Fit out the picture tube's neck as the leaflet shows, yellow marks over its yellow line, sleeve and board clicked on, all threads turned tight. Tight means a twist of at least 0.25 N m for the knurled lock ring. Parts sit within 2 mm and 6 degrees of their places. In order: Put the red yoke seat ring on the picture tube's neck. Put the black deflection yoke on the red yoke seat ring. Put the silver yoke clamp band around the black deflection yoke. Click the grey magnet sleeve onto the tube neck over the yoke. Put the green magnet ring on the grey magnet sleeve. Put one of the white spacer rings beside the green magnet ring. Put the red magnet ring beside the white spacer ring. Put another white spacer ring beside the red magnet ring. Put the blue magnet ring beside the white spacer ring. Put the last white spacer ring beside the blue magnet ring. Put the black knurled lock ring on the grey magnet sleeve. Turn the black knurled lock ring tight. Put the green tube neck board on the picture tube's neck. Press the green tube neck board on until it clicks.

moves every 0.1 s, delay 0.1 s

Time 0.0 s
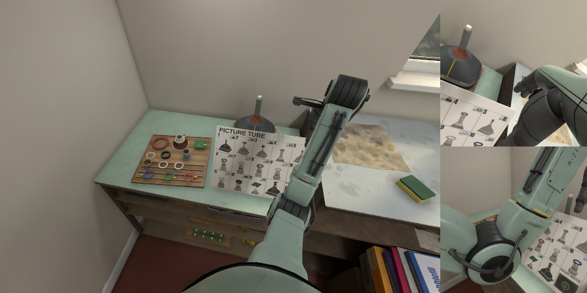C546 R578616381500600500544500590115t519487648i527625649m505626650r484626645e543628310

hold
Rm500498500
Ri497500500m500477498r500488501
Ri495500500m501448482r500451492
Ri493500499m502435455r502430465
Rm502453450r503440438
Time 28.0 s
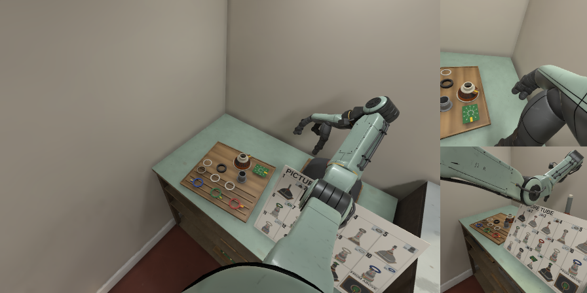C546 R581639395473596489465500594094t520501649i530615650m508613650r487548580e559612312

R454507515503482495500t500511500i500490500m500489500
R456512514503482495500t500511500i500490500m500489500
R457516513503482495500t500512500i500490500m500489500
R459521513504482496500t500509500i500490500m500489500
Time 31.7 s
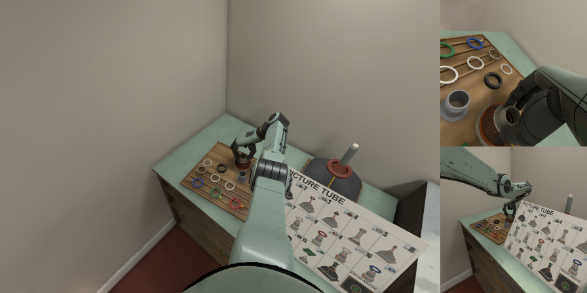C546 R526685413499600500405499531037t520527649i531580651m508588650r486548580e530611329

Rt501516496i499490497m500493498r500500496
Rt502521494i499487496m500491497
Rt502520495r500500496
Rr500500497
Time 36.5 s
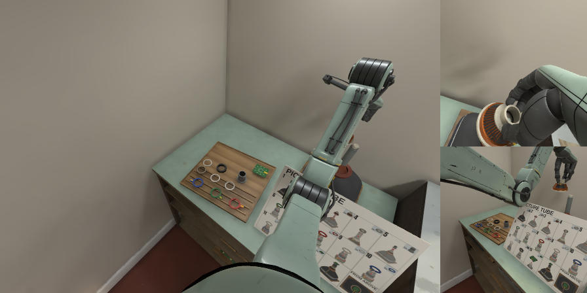C546 R613610385501600501586498551031t518531648i532582651m508581648r486551567e553614315

R527496491500518499500
R527499491500518499500
R523503492500515499500
R514512495500509499500
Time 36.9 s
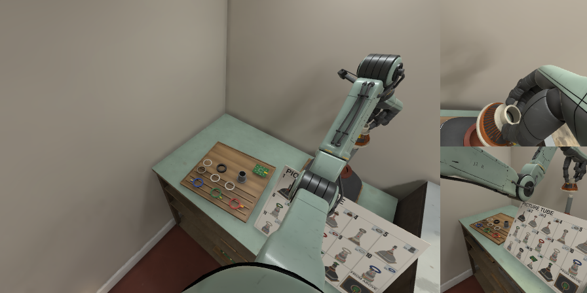C546 R624610381502600501596498527031t518531648i532582651m508581648r486551567e556609316

R506514498500504499500
R501509499
hold
hold
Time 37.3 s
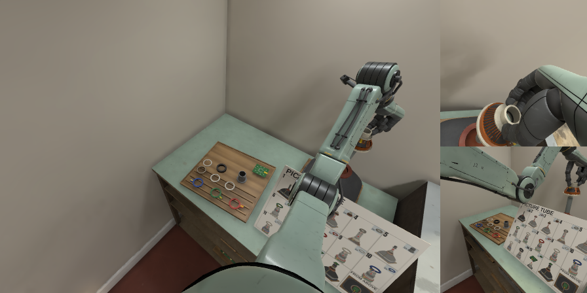C546 R626614380503600501597497524031t518531648i532582651m508581648r486551567e556611315

hold
hold
R499500500500502500500
R498501500500504499500
R498503500500504499500
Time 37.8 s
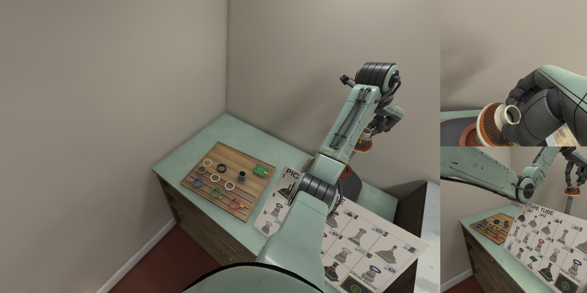C546 R626615380503600500598497521031t518531648i532582651m508581648r486551567e555612315

R498506500500504499500
R499513499
R500519499
R500517499
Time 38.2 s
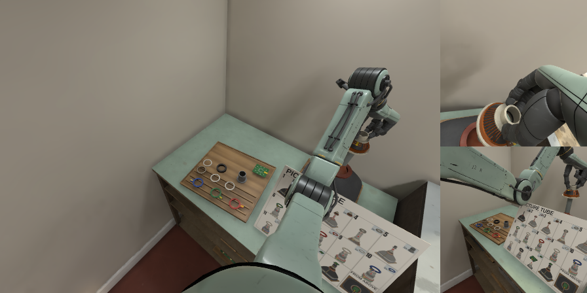C546 R625620380504600500598496517031t518531648i532582651m508581648r486551567e553615314

R500509500
R500503500
hold
hold
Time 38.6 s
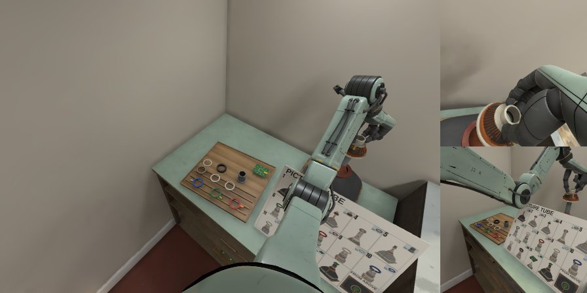C546 R626623380504600500598496517031t518531648i532582651m508581648r486551567e553617314

hold
hold
R499499499
hold
hold
R500498500
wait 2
R500510499
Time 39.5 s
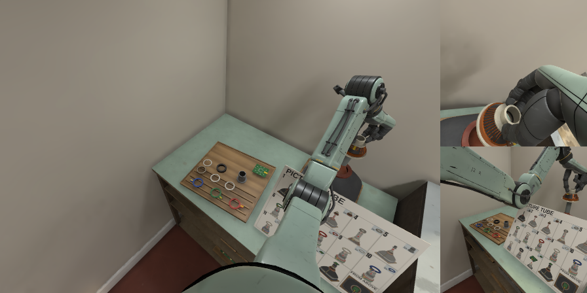C546 R625623380504600500598496517031t518531648i532582651m508581648r486551567e553617313

R500521499
R500529500
R500531500500500500500
R501535501i498491498
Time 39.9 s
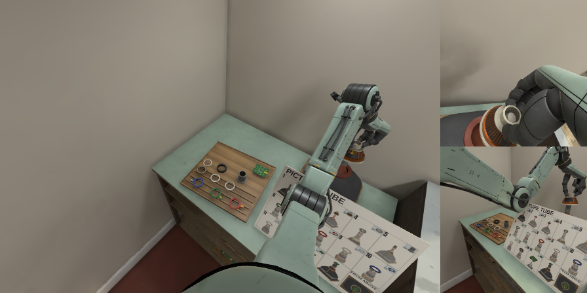C546 R626632380504600500598496517029t517530648i532578650m508580647r486551567e551622311

R501536502
R500529502
R500523501
R500516501
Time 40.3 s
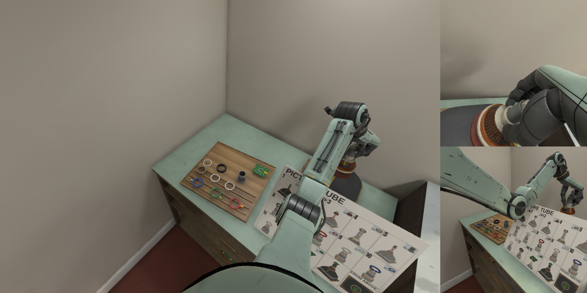C546 R625646379504600500598496517030t517530648i531578650m508581648r486551567e548628307

R501510502
R500504502
hold
hold
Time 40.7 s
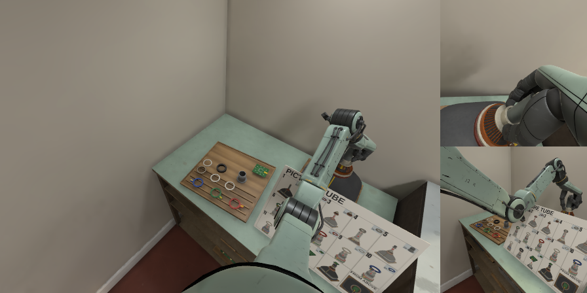C546 R625650380504600500598496517030t517530648i531578650m508581648r486551567e548629307

Rt503509498i499496499m500498500
Rt500501500i500500501m500499500
Rt500499500i500501500m500501500
R500501501
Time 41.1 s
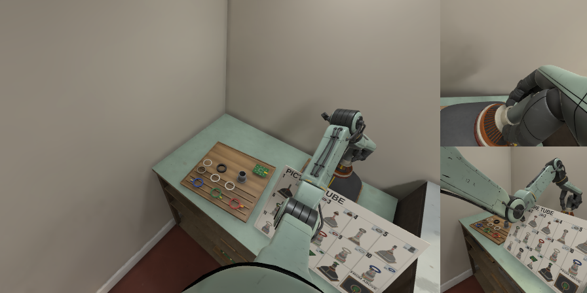C546 R625650380504600500598496517032t516529648i531579651m508581648r486551567e548629307

Rt501500500i500501500m500502500
R500500500t501499500i500502500
Rt501496500i500506500m500505500r500500501
Rt502495500i500510500m500505501r500498506
Rt502497500i500507500r500497508
